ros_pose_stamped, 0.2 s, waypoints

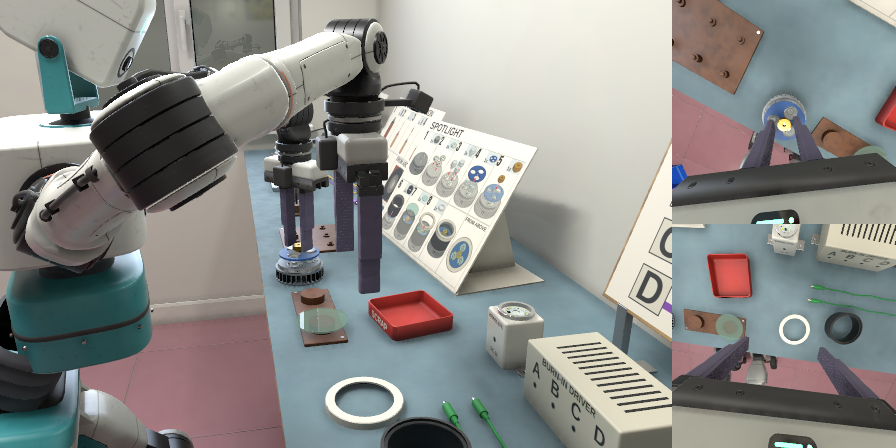R 379 -326 971, 0 0 -100, -20 -98 0, 128. L 435 82 855, 0 1 -100, 46 -89 0, 34. Base. Camera 103 -953 1243, 35 88 -31, 93 -38 -2
right_pose: {position: {x: 0.3793, y: -0.3258, z: 0.9709}, orientation: {x: -0.995, y: 0.098, z: -0.001, w: 0.001}}
right_gripper: {position: 0.1280}
left_pose: {position: {x: 0.4351, y: 0.0824, z: 0.8546}, orientation: {x: -0.972, y: -0.236, z: -0.001, w: 0.003}}
left_gripper: {position: 0.0342}
base: {forward: 0.0000, left: 0.0000, turn_left: 0.000}

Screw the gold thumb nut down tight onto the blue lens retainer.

left_pose: {position: {x: 0.4350, y: 0.0822, z: 0.8546}, orientation: {x: -0.888, y: -0.460, z: -0.001, w: 0.003}}
base: {forward: -0.0001, left: 0.0000, turn_left: 0.000}
